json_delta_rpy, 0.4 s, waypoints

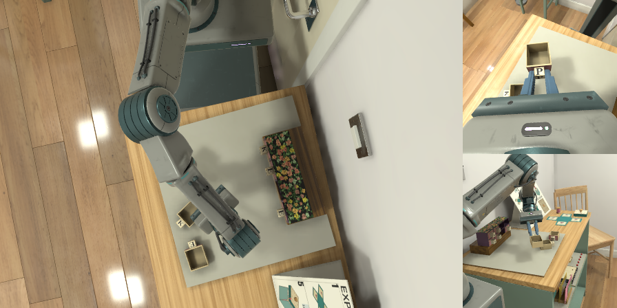R 554 -16 894, -51 -45 -73, -65 76 0, 20. Camera 559 80 2214, -7 0 -100, 9 100 -1

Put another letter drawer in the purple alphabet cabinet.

{"arm": {"position": {"x": 32.2, "y": 26.5, "z": 14.0}, "rotation": {"roll": 2.4, "pitch": -3.3, "yaw": -30.1}, "grip": 0.17}}
